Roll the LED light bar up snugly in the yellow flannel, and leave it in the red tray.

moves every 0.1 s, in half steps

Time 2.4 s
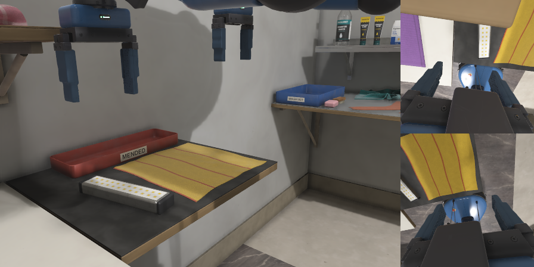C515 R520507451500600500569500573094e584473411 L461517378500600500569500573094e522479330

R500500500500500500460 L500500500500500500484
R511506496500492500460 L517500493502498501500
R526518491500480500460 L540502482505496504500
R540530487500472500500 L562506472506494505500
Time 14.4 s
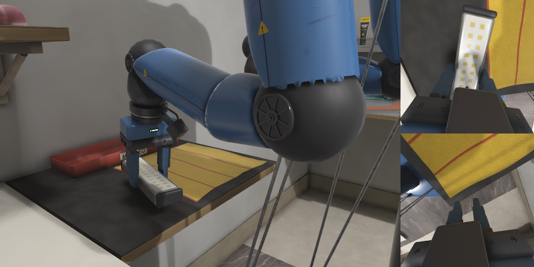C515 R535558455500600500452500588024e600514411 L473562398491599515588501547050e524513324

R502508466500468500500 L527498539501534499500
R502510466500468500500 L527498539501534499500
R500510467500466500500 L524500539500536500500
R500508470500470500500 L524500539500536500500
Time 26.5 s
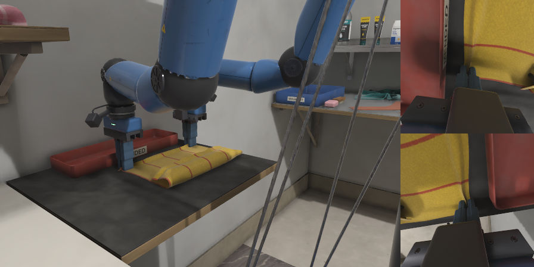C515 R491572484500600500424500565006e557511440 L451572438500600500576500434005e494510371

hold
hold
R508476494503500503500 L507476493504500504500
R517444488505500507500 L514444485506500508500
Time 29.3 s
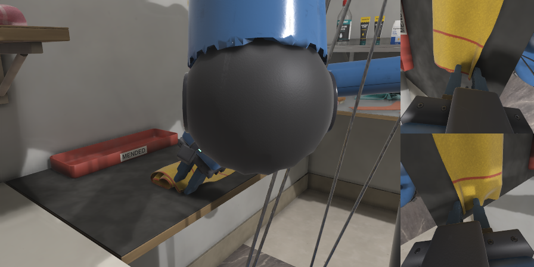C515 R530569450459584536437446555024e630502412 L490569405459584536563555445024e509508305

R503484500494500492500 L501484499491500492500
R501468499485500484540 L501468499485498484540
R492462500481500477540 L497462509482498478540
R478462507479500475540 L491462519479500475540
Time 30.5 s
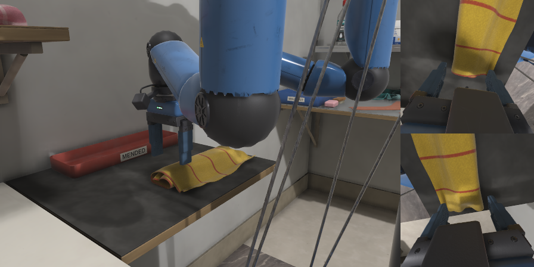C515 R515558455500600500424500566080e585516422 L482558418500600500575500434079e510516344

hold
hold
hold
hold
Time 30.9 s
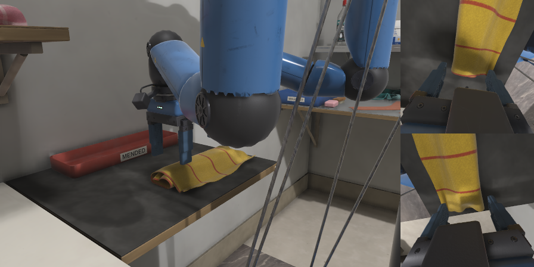C515 R515558455501600500424500565080e585516422 L482558418500600500575500434079e510516344

R488514492 L508514512
R479528481 L515528525
R482534484 L514536524500502500500
R488538489499502501500 L509540514
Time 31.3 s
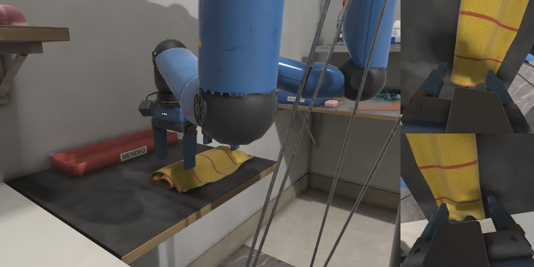C515 R512564452501600500424501566080e585516422 L485564421500600500575500434079e510516346

R493538493 L507538507500500500500
R497534494 L504534504
R498520496 L503520503
hold
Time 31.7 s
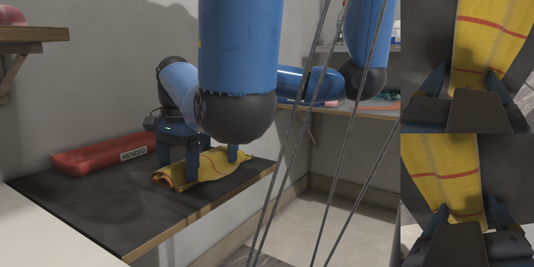C515 R511571451500600499425501566080e585516422 L486571423500600500575500434079e510516347

hold
R501498501501500501460 L499500499500500500460
R501500501500500500460 L499500499500500500460
R500500500500500500460 L500498500500500500460
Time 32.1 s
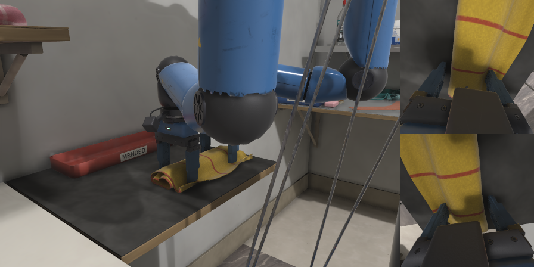C515 R511571451500600500425500566080e585516422 L486571423500600500575500434079e510516347

hold
R500500500500500500460 L500500500500500500460
R500500500500500500490 L500500500500500500490
R500500500500500500490 L501500499500500500490
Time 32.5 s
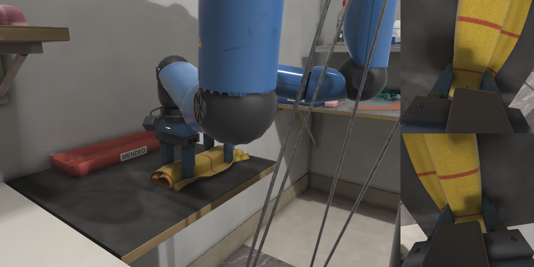C515 R511571451500600500425500566054e585516422 L486571423500600500575500434054e510516347

R500500500500500500490 L501502499500500500490
R500500500500500500490 L500502500500500500490
hold
hold
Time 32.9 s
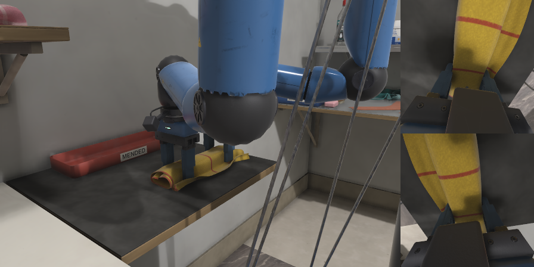C515 R511571451500600500425500566054e585516422 L486571423500600500575500434054e510516347

hold
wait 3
R490478505504500504500 L490478505504500504500
R479454511507500507500 L479454511507500510500
R469444515509500511500 L469446515509500511500
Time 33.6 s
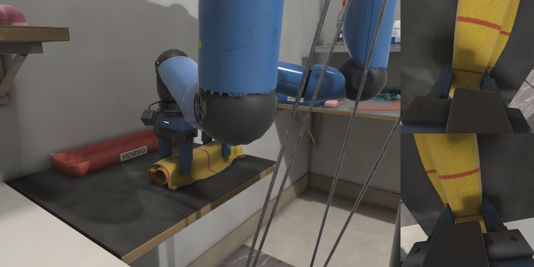C515 R509566452497600503425496566054e584516422 L483566424497600503575504434054e510516346

R463446520510500512500 L463448520510500512500
R450454527512500514500 L451454526512500514500
R438464532513500515500 L439462533512498517500
R429476538513498515500 L431476537512498517500
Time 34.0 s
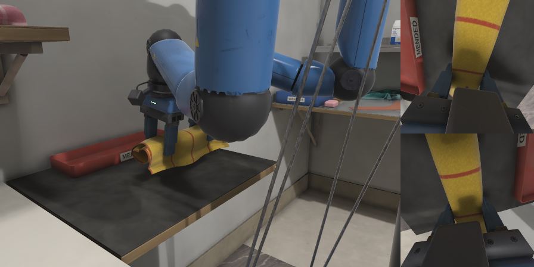C515 R498556458487598512426482565054e579516424 L473556429486598511574518435053e508516350

R425486540512498514500 L426486538513500515500
R425490540513500515500 L425490540513500515500
R425490540515500516500 L425490540512498517500
R425490540512498517500 L426490538512498517500
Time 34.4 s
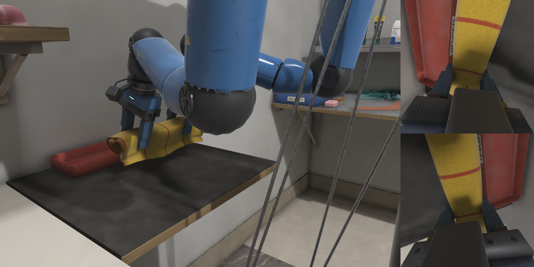C515 R483554466477595520428470562054e569515428 L458554437477595519572530438053e505515356

R425488540512498517500 L426488538515500516500
R422488540513498515500 L425488540515500516500
R426490538513500515500 L426490538513498515500
R438490532512500514500 L439492533510498512500
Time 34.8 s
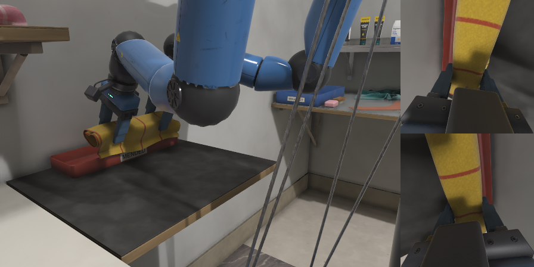C515 R464551476465589530432454557054e559512432 L440551447465589529568546443053e500513362

R453492524509498511500 L453492524509500511500
R474494514 L476494514
L494496503
hold
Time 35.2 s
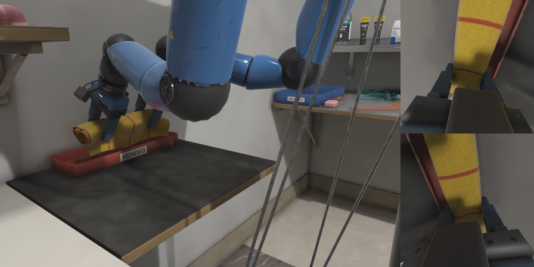C515 R457550480461586533434449555054e555511433 L433550451461586533566551445054e498512364

hold
hold
hold
hold
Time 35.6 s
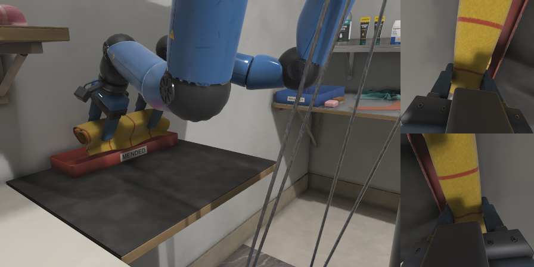C515 R457550480461586533434449555054e555511433 L433550451461586533566551445054e498512364

hold
hold
hold
hold
hold
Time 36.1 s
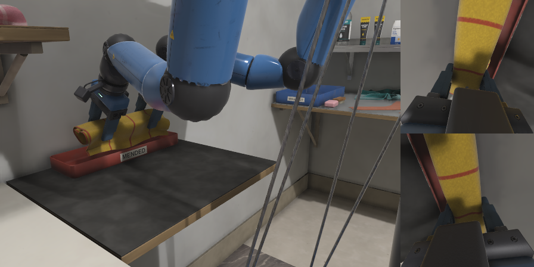C515 R457550480461586533434449555054e555511433 L433551451461586533566551445053e498512364

R497500503501500501500 L497500503501500501500
R482508513503500506500 L482508516503500506500
R468518525506500508500 L470518527506500508500
R473530524506500505500 L474530522507500507500
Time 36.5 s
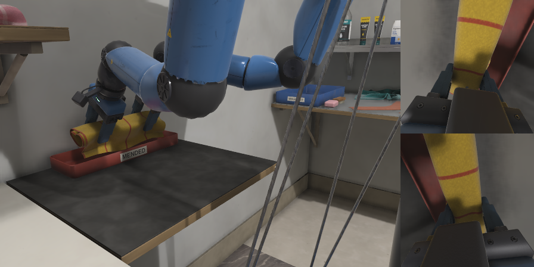C515 R453554484458583536436445553054e553510434 L429554454457583535564555447054e496512366

R486538512 L486538512503502503500
R504536496494500495500 L506536497494502495500
R516530485487500485500 L518530487487500485500
R518524487482500478500 L518526487482500478500
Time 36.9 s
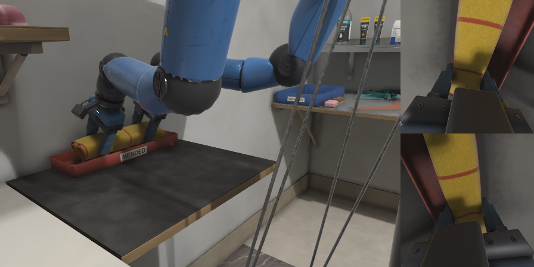C515 R454562483464588530432453556054e551509435 L430562453463588530568547444053e495511368

R512522490479500475500 L511522491479500475500
R507520493479500475500 L508520494478500474500
R505518494479500475500 L507518495478500474500
R504516496478500474500 L504516496479500475500
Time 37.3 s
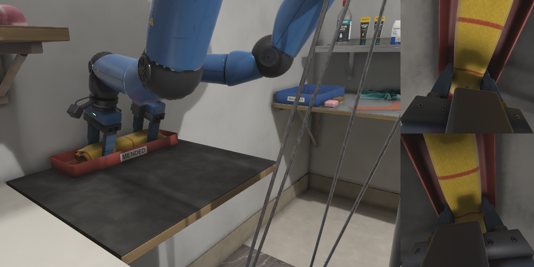C515 R456566481482597515425476562054e541504440 L431567452482597514575523438053e488506376

R503514497479500475500 L503512497481500474500
R501512499479500475500 L501510499481500474500
R501512499481500477500 L501512499481500477500
R500508500488500486500 L500508500488500486500
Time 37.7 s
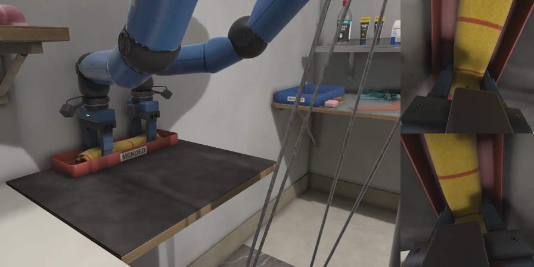C515 R456569481499600500423499564054e528494448 L432569452499600500577500436053e479497387

hold
hold
hold
hold
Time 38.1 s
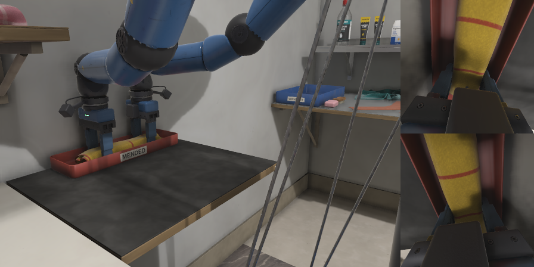C515 R456569481500600500423500564054e527492449 L432569452500600500577500436053e478496388

R500502500501500499512 L500504500500500500512
hold
hold
hold
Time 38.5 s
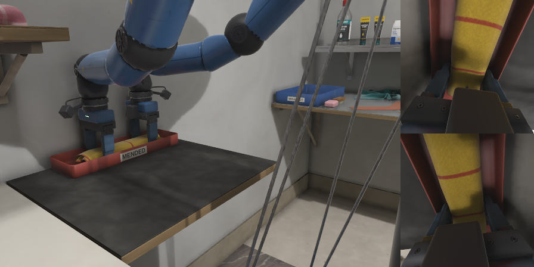C515 R456569481501600500423501564066e526492449 L432569452501600499577499436065e478496389

R500494500 L500494500
R501474501 L500474500
R503452500499500501514 L501454499501500501514
R517444497500500503500 L507446493
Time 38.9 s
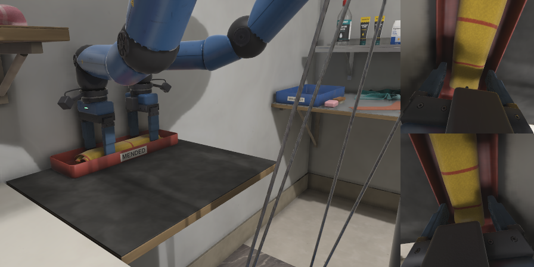C515 R456562481500600500423500564080e528493448 L432563452500600500577500436079e479497387

R534450493 L515450481501500501500
R559466489503500503500 L530464462503500503500
R579482486504502504500 L542480443503502506500
R590490482504502504500 L548488433503502506500
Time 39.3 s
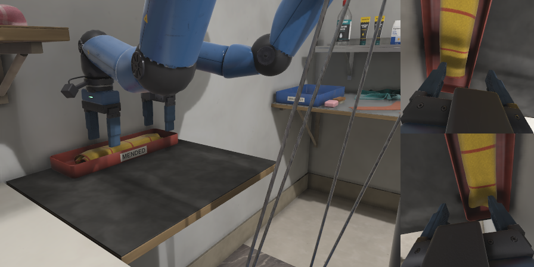C515 R470555479497600503424496565080e541504443 L439556442497600503576504435079e486505378

R590490482506500505500 L550490432503500506500
R590492482506500505500 L550492432503500506500
R590492485504502504500 L548492433504502504500
R590492485504502504500 L548492433504502504500
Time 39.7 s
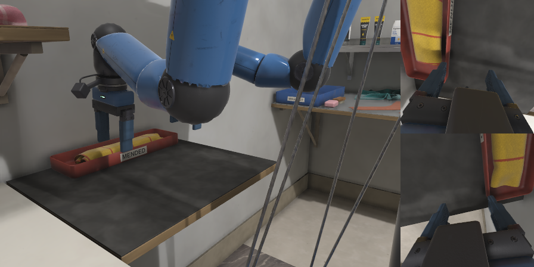C515 R490553475492599507425490565080e561513435 L450553427493600507575510435079e497513362

R586492484504502504500 L546490436503502506500
R573492486503500503500 L539492446503500506500
R553494489503500503500 L528496461503500503500
R528498496 L515498481
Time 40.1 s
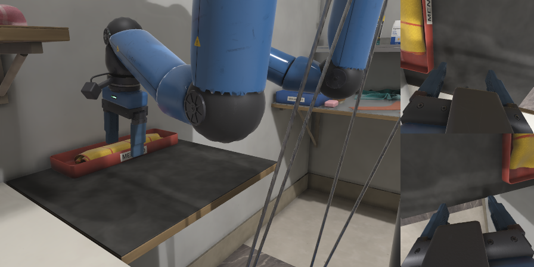C515 R504551472489599509425486565080e575516427 L457552417489599509575514435079e507516349

L504500496
hold
hold
hold
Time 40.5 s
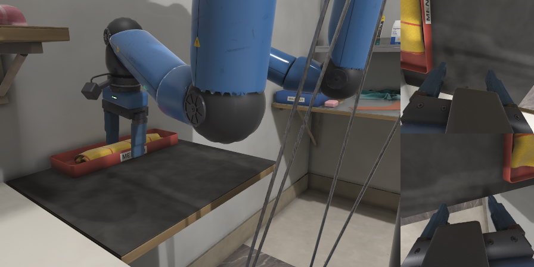C515 R504552472490599509425486565080e576516427 L457552417490599509575514435079e507516348

hold
hold
hold
R500500500
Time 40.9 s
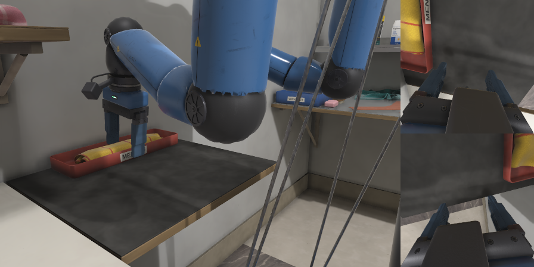C515 R505552472490599509425486565080e576516427 L457552416490599509575514435079e507516348

hold
hold
hold
hold
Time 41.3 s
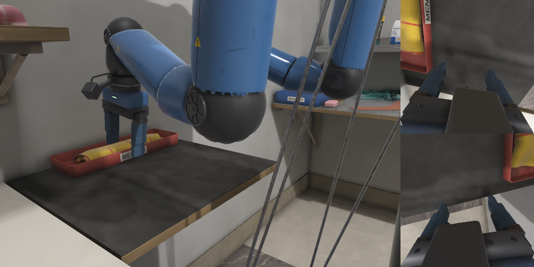C515 R505552472490599509425486565080e576516427 L457552416490599509575514435079e507516348

hold
hold
hold
hold
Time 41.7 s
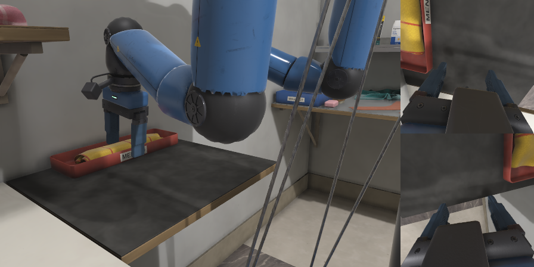C515 R505552472490599509425486565080e576516427 L457552417490599509575514435079e507516348

done
